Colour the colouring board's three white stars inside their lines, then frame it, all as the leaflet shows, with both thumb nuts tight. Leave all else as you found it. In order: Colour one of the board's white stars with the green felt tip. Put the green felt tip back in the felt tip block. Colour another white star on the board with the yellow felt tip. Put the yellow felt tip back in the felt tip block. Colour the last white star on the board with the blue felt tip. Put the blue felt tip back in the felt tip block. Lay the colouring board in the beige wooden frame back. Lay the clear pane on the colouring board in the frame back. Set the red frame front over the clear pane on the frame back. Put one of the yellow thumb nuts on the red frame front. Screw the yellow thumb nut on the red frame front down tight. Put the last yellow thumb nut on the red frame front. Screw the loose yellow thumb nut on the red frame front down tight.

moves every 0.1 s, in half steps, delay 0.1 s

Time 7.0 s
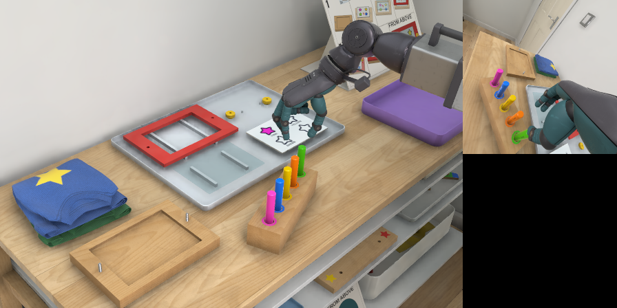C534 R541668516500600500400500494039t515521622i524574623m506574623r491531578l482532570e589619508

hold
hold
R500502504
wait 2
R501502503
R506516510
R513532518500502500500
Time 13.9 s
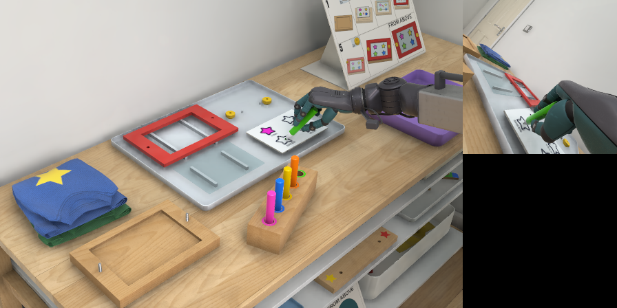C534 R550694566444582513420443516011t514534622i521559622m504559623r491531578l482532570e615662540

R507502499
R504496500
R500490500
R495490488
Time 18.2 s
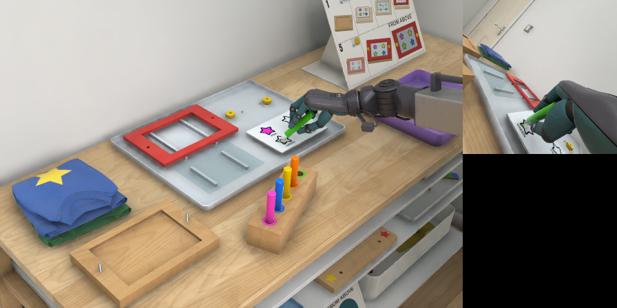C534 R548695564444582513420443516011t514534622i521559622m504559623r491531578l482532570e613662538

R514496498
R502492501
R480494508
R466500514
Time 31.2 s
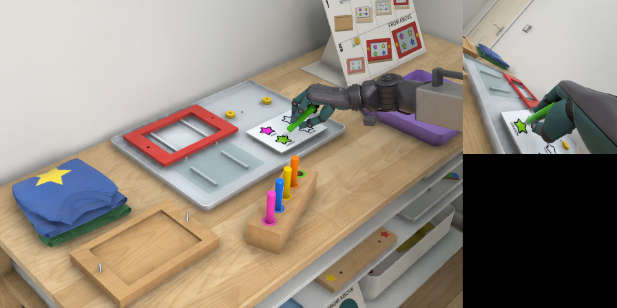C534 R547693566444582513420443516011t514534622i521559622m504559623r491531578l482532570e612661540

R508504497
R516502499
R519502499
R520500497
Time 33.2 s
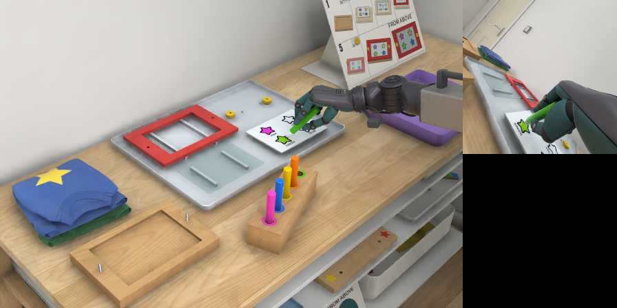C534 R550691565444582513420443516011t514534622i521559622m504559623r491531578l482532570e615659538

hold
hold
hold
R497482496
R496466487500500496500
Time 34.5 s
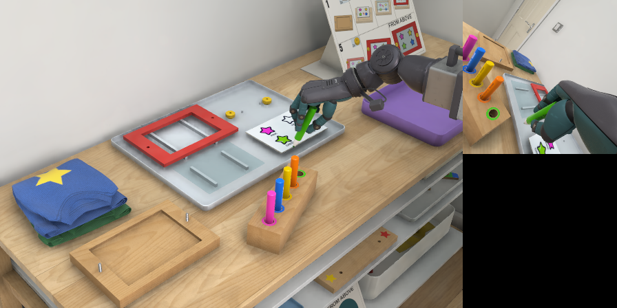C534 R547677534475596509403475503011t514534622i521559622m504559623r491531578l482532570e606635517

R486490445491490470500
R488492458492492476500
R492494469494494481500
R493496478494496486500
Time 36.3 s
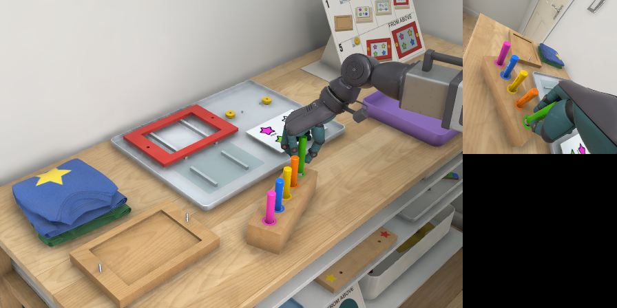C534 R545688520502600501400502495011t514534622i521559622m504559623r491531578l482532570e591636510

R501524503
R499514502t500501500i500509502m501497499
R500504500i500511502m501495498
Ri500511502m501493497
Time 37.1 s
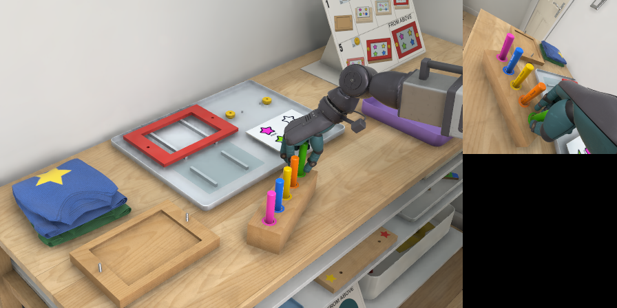C534 R545693519502600501400502495015t515532623i521566623m504558623r491531578l482532570e591640510

Rt500500499i500501500m500502500
Rt500499499i500502500m500502500
Rm500502500
Rt500497500i499504500m500503500
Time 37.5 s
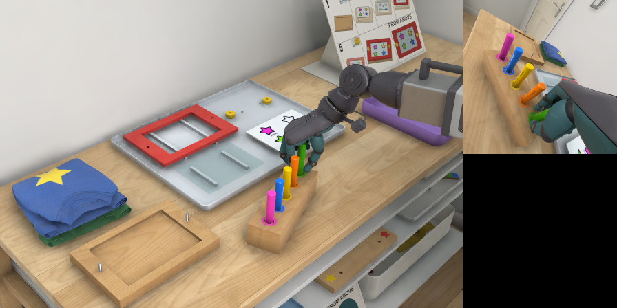C534 R545693520502600501400502495017t515532623i521566623m504561623r491531578l482532570e591640510

Rt500494500i501506500m501507500
Rt500493500i502506500m501507500
Ri503502500m502505500
Rt500498500i502499500
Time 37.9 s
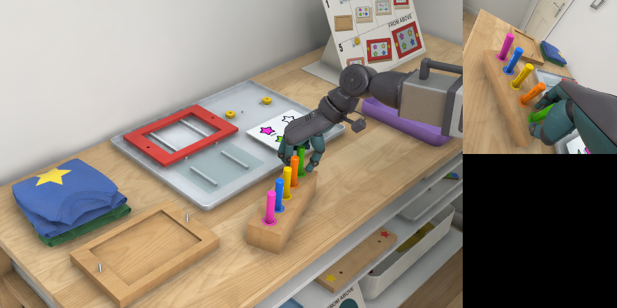C534 R545693520502600501400502495028t515527622i522572623m505568623r491531578l482532570e591640510

Ri501497500
hold
hold
hold
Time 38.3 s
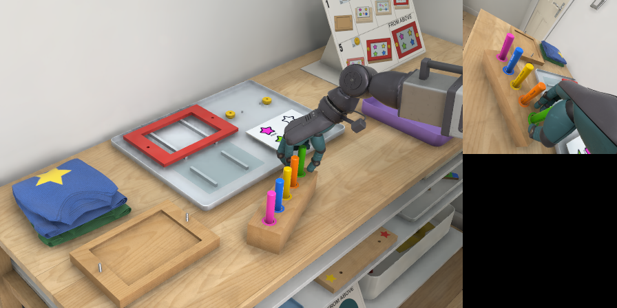C534 R545693520502600501400502496031t515525622i524570623m506570623r491531578l482532570e591640510

hold
hold
hold
hold
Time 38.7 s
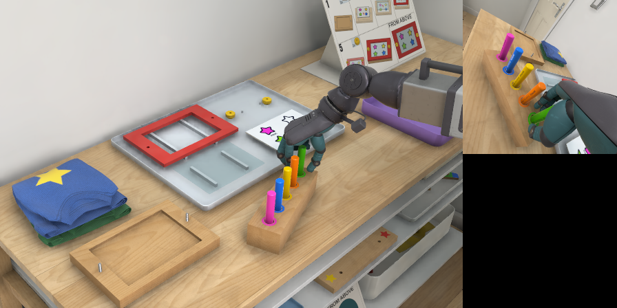C534 R545693520502600501400502496030t515525622i524570623m506570623r491531578l482532570e591640510

hold
hold
hold
hold
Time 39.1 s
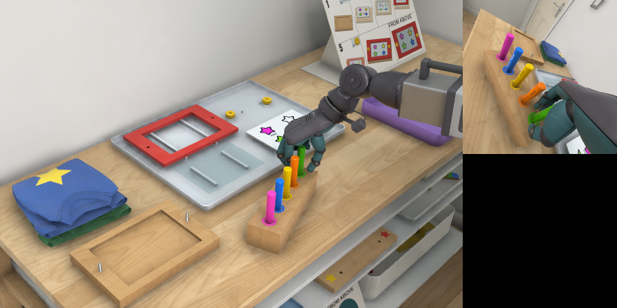C534 R545693520502600501400502495030t515525622i524570623m506570623r491531578l482532570e591640510

R501482503t500501500
R501462503t500498500i500503500m500503500
R499444502t500496500i500504500m500504500
R500432500
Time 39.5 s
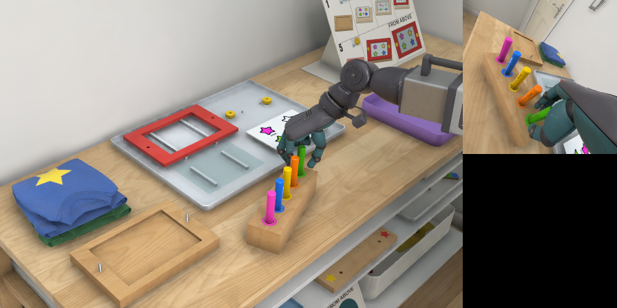C534 R545689520502600501400502495031t515525622i524570623m506571623r491531578l482532570e591636510

R498422495501498503500
R493422487502494505500
R486444470503482508500
R481470454504472509500
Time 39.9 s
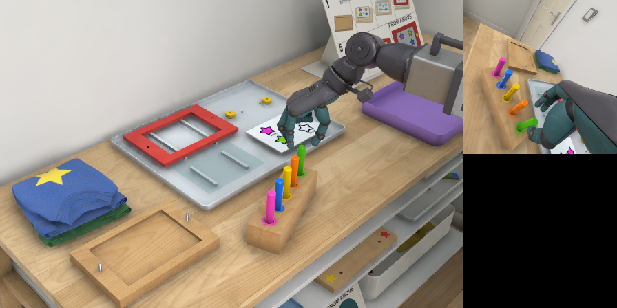C534 R544673518500600502400500493038t515521622i524574623m506574623r491531578l482532570e591624509

R477490449502468505500
R478500452499468502500
R478508459496472498500
R480512465496478495500
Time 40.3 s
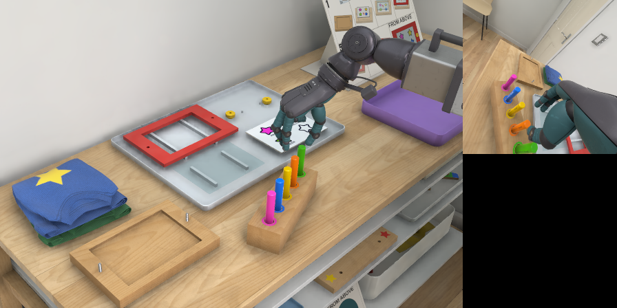C534 R539669507495600503404496471038t515521622i524574623m506574623r491531578l482532570e588621504

R481516472495484493500
R484516478497488494500
R492510489497494496500
R498502499
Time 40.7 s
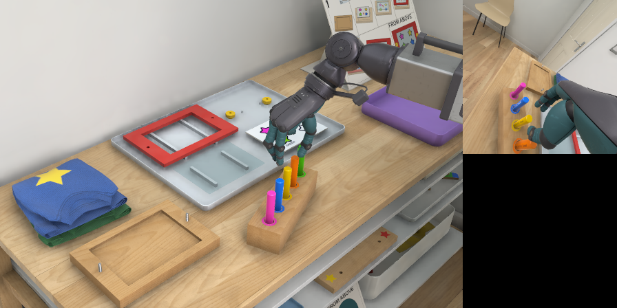C534 R535672500500600501409500459038t515521622i524574623m506574623r491531578l482532570e581623503

hold
hold
hold
R501520503
R504540502
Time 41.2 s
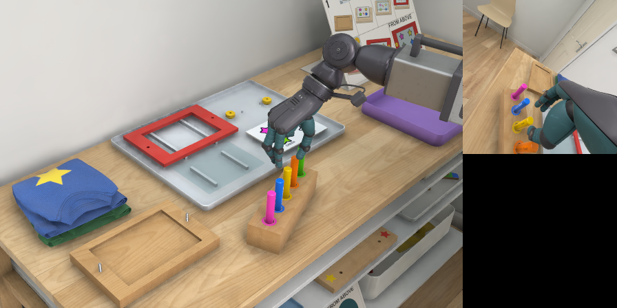C534 R535673500500600500409500458038t515521622i524574623m506574623r491531578l482532570e580623503

R504550502
R501554503
R499556502
R499552502
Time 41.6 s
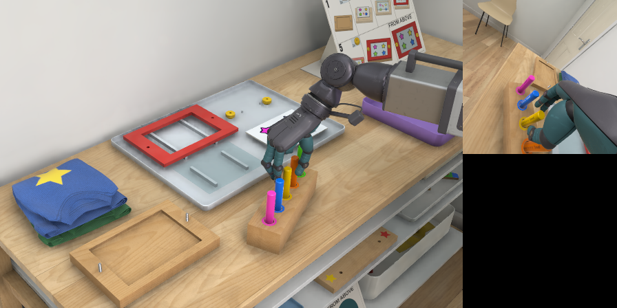C534 R535684500500600500409500458038t515521622i524574623m506574623r491531578l482532570e580632503

R499544502
R501536503
R502520501
R502506501
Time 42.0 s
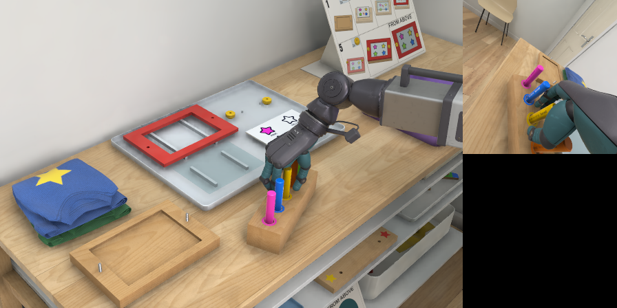C534 R535693500500600500409500458038t515521622i524574623m506574623r491531578l482532570e580640503

hold
hold
Rt501509500i497494500m498494500
Rt502514500i498493500m497492501
Ri498493500m498492501
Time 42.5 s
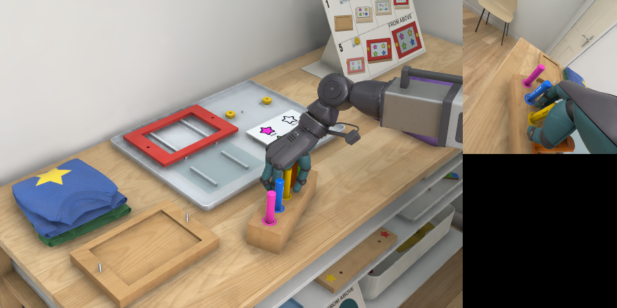C534 R535694500500600500409500458035t515523622i523573624m506573623r491531578l482532570e580641503

Ri500492499m500490499
Ri500494499
hold
Rt500502499
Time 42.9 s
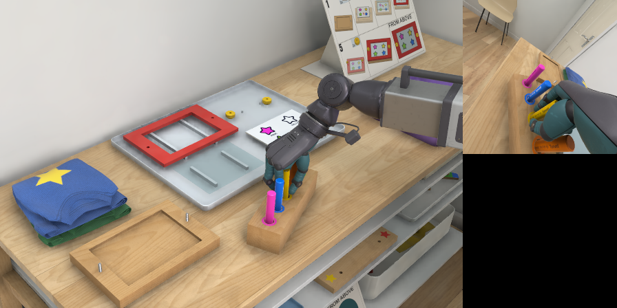C534 R535694500500600500409500458013t517534623i521563623m504561623r491531578l482532570e580641503

Rt499503498i499497499m500497499
Ri499494499m499496499
Rt499504498i499493499m499495499
Rt499505498i499493499
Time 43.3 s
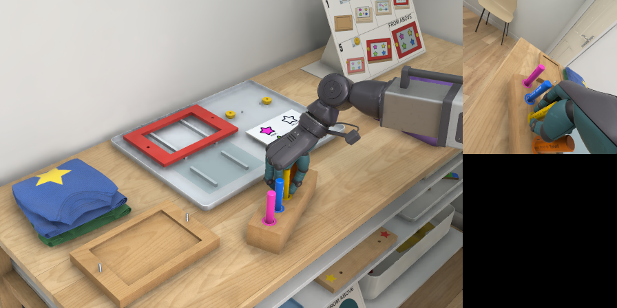C534 R535694500500600500409500458011t516534622i521561622m504559623r491531578l482532570e580641503

Rt499507498i500492498m501497499
R501496503t499509498i500495499m502499499
R501482503
R501462503
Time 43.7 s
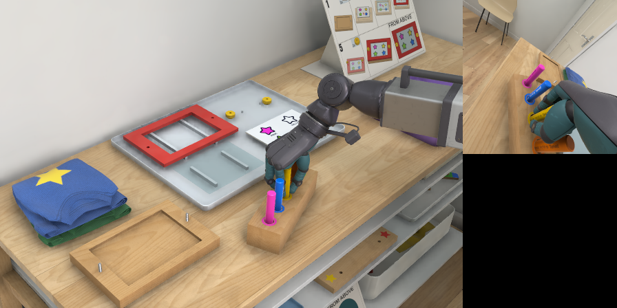C534 R535693500500600500409500458010t515532622i521557622m504558623r491531578l482532570e580640503

R501442503
R500428504
R500422513501502503500
R499420527501502507500
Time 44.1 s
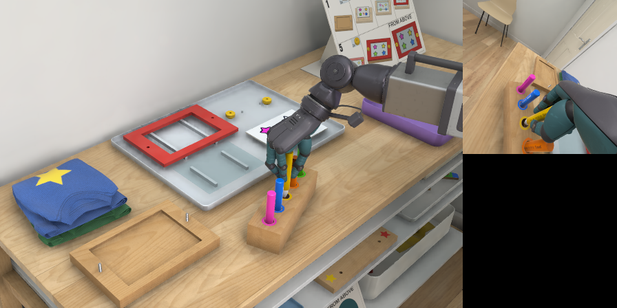C534 R535682500500600500409500458011t514533622i521558622m505559623r491531578l482532570e580631503

R496430554502504513500
R493446578504508518500
R494456594504510522500
R496464597506512523500
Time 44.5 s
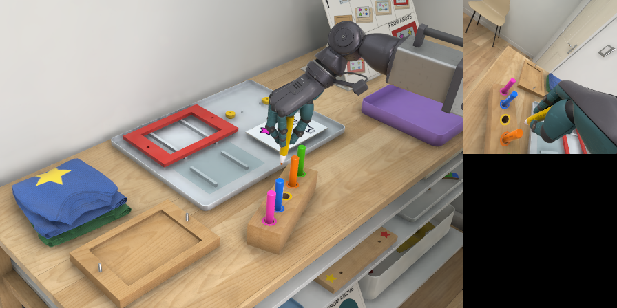C534 R534667511491600503408493462011t514533622i521558622m505559623r491531578l482532570e583620510

R502474600508516524500
R505482602508520524500
R510496602507522522500
R515508600504524518500
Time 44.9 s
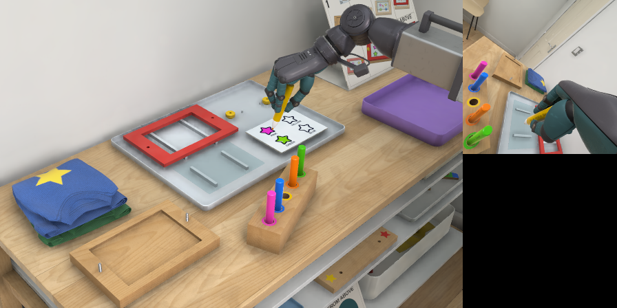C534 R533660532474596509407478472011t514533622i521558622m505559623r491531578l482532570e590619524

R520520599502526517500
R524532596501528516500
R527540591500528513500
R531548586498528512500
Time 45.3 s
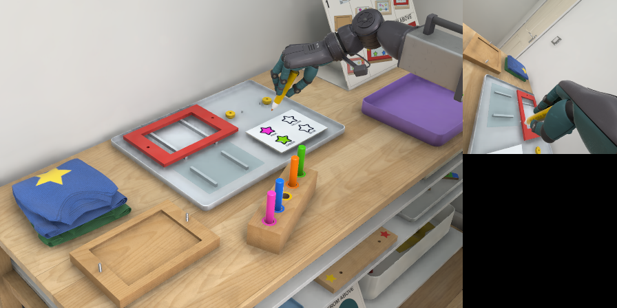C534 R536664554464592516407466489011t514533622i521558622m505559623r491531578l482532570e597627535

R535552584495526513500
R539556581493524514500
R543556577492522516500
R544554571491520518500
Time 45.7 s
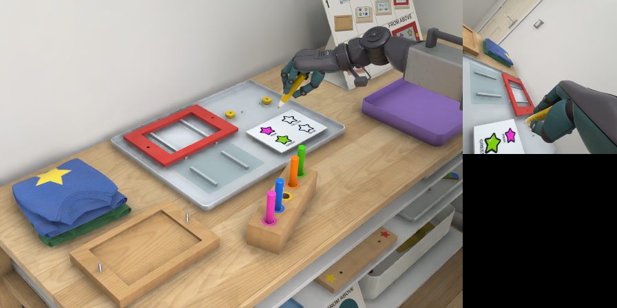C534 R544675573459589520411456509011t514533622i521558622m505559623r491531578l482532570e605639545

R542546563491516518500
R537536553491512518500
R528526542493508514500
R520518531495504509500
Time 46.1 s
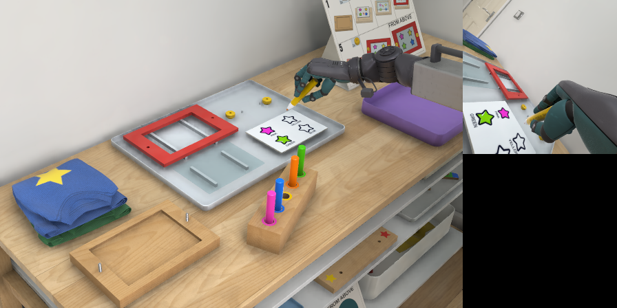C534 R552684586449584519419446523011t514533622i521558622m505559623r491531578l482532570e614652554

R512510515497502505500
R504502505499502502500
hold
hold
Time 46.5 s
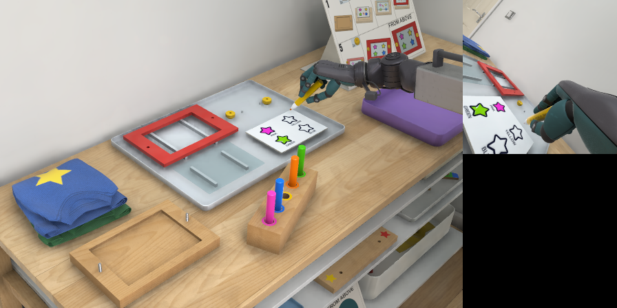C534 R555687590445582518422443526011t514533622i521558622m505559623r491531578l482532570e617656557

hold
hold
hold
R498500499
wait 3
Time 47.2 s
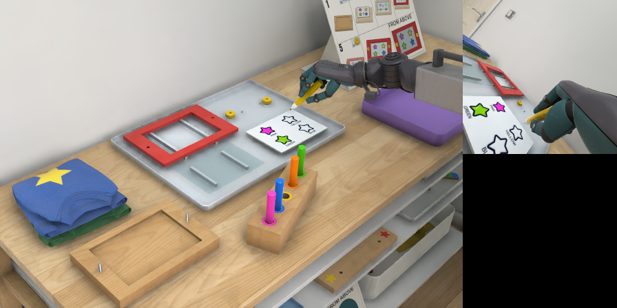C534 R555687590446582518422443526011t514533622i521558622m505559623r491531578l482532570e617656557

R495512502499500497500
R490524502501500494500
R490526502499500493500
R492524503498502495500
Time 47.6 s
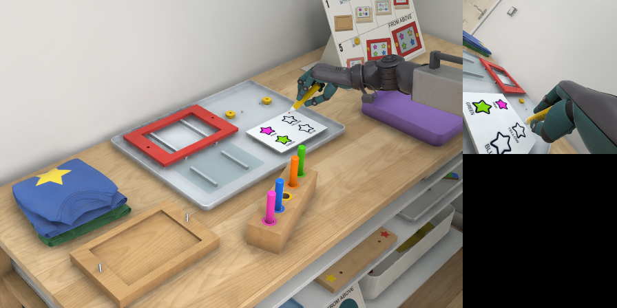C534 R554690590448583518421445526011t514533622i521558622m505559623r491531578l482532570e616657557

R497516501
R504508500501500498500
R507504499
R507504499
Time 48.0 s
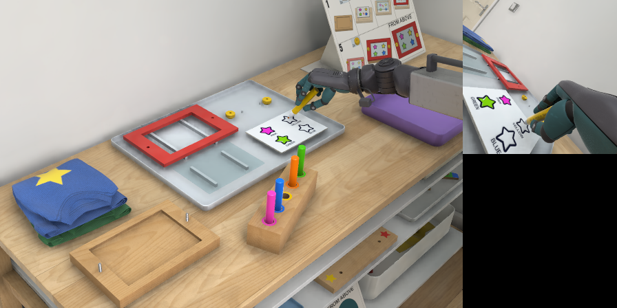C534 R554693590450585518420447527011t514533622i521558622m505559623r491531578l482532570e615659557

R507504499
R507504499
R505504498
R505502498
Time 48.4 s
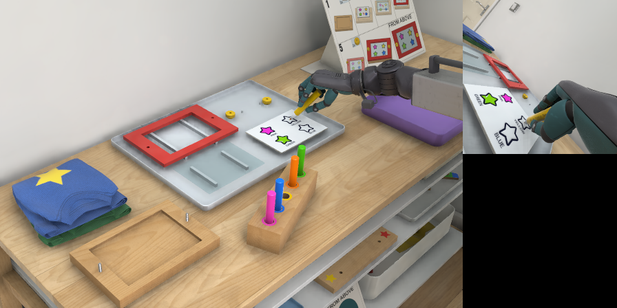C534 R555694590450585518420447527011t514533622i521558622m505559623r491531578l482532570e616660556

R503496499
R501490498
R493490487
R487492477
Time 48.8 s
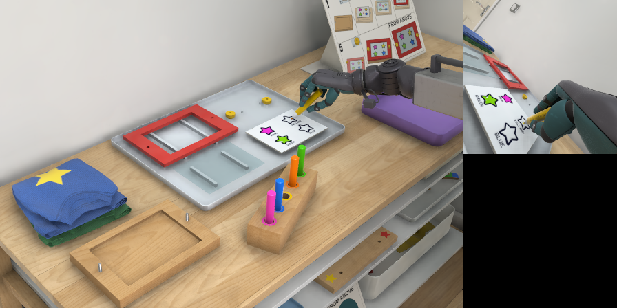C534 R556693589450585519420447527011t514533623i521558622m505559623r491531578l482532570e617659556

R490496484
hold
hold
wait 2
R502506501
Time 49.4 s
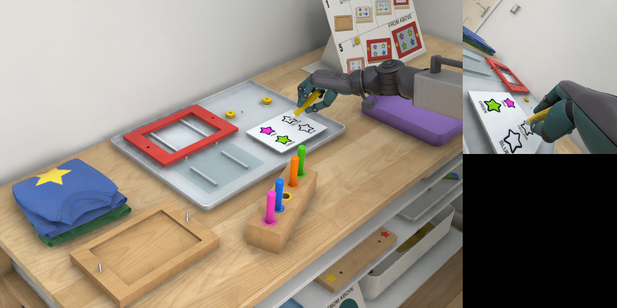C534 R554692586450585518420447527011t514533623i521558622m505559623r491531578l482532570e615658553

R504512500
R504512500
R504510502
R504506502
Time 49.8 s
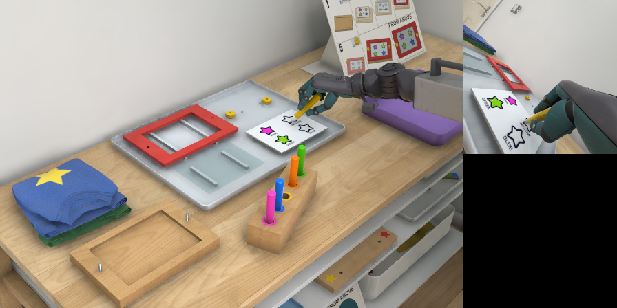C534 R555694586450585518420447527011t514533623i521558622m505559623r491531578l482532570e616660553

R504502500
R502498501
R499494502
R495494504
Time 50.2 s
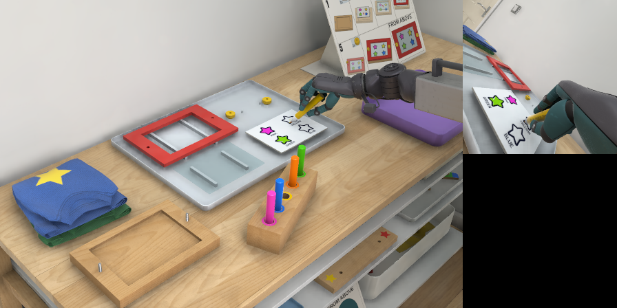C534 R556694586450585518420447527011t514533623i521558622m505559623r491531578l482532570e617660553

R492498507
R494504508
R498508504
R505506498
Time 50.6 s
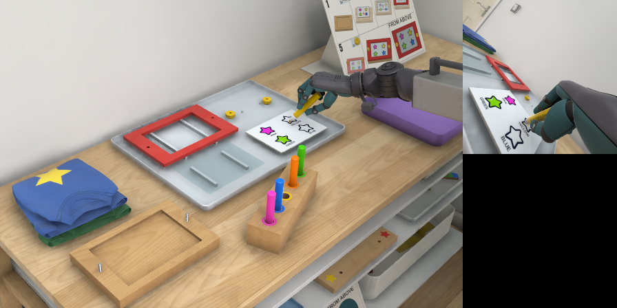C534 R554694587450585518420447527011t514533623i521558622m505559623r491531578l482532570e615660554

R511502497
R507496499
R499494502
R481494510
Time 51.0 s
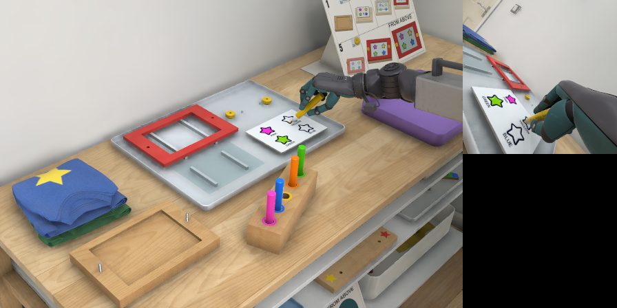C534 R556694586450585518420447527011t514533623i521558622m505559623r491531578l482532570e617660553

R468498517
R476504512
R492508503
R508506497
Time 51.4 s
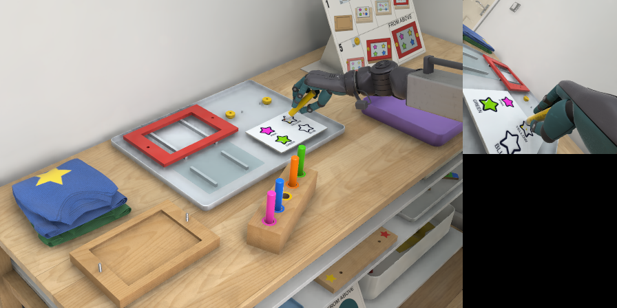C534 R551694589450585518420447527011t514533623i521558622m505559623r491531578l482532570e613660556

R519504494
R524502492
R523500494
R514496498
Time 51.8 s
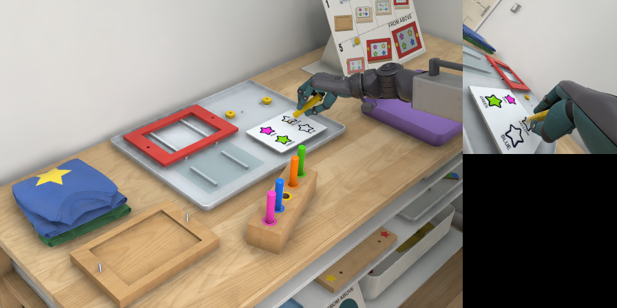C534 R555694587450584518420446527011t514533623i521558622m505559623r491531578l482532570e615661554

R502492501
R482494509
R467498516
R475504514
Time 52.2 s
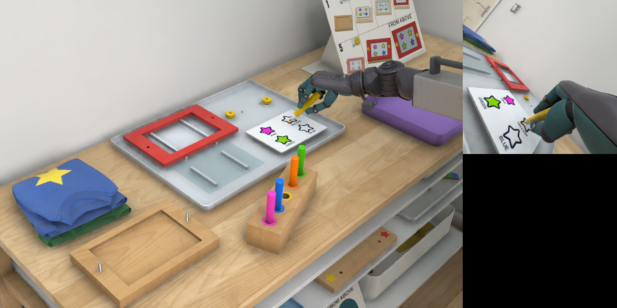C534 R554693588450585518420447527011t514533623i521558622m505559623r491531578l482532570e616660554

R493508505
R508506497
R519502494
R524502492
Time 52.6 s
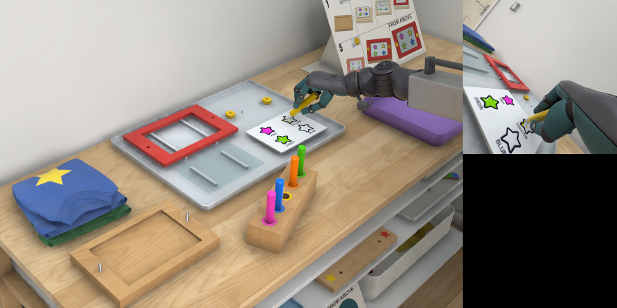C534 R553694589450585518420447527011t514533623i521558622m505559623r491531578l482532570e613661556

R523500494
R513496498
R502494501
R482494509
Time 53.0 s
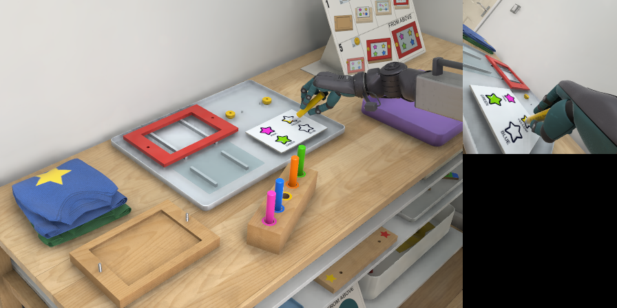C534 R557694588450585519420447527011t514533623i521558622m505559623r491531578l482532570e617660554

R467498516
R475504514
R493508505
R511506497
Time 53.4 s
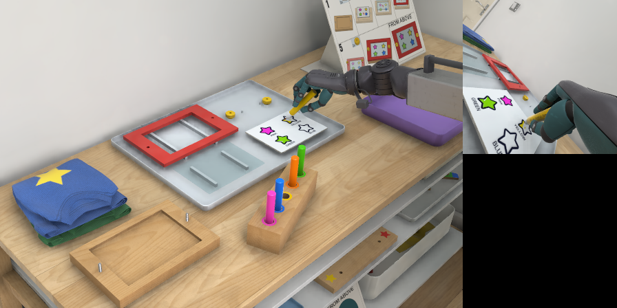C534 R552694590450585518420447527011t514533623i521558622m505559623r491531578l482532570e613660557

R519504494
R522502493
R522500493
R515496497
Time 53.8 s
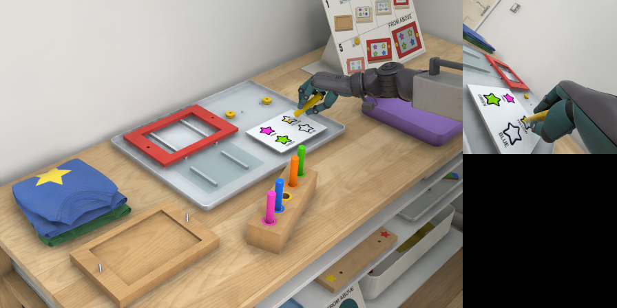C534 R556694588450584519420446527011t514533623i521558622m505559623r491531578l482532570e616661555

R504492500
hold
hold
hold
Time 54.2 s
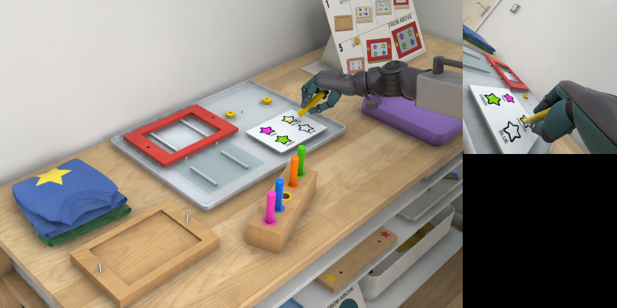C534 R557693588450585518420447527011t514533623i521558622m505559623r491531578l482532570e618660555

R482500509
R467500516
R475506514
R495508506
